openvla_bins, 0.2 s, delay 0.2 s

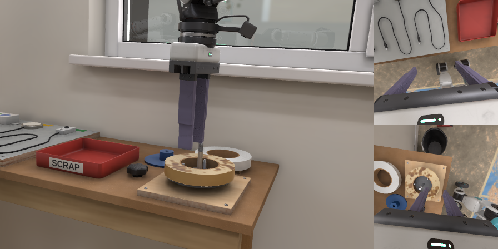R 9 26 626, -6 98 18, -37 15 -92, 49. L -478 -90 728, -6 98 18, 93 12 -36, 128. Base. Camera 253, 6 -98 -18

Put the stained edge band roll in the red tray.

127 146 131 128 132 128 98 128 128 128 128 128 128 255 128 128 128
